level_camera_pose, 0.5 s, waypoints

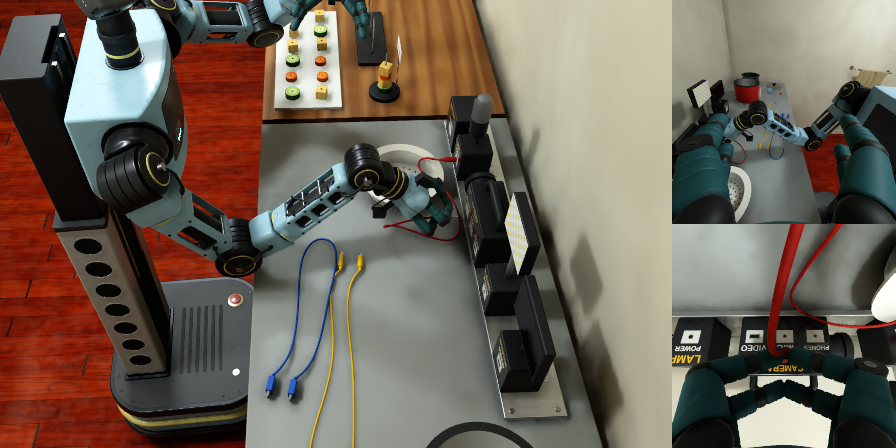R 218 1022 871, 77 64 3, -4 0 100, 2, tips 19 -8 108, 19 10 109, -19 5 109, -19 -5 109. L -14 742 1112, -8 22 -97, -99 -11 6, 112, tips 19 66 131, 19 -66 131, -19 -66 131, -19 66 131. Base. Camera 1981, 0 77 64, 100 0 0
R554756468577564503496500600002t500500500i500500500m500500500r500500500 L496686528492522403401489506112t500500500i500500500m500500500r500500500 B500500500

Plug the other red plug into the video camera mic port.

R558764468577564503496500600000t500506495i500489492m500489491r500511491
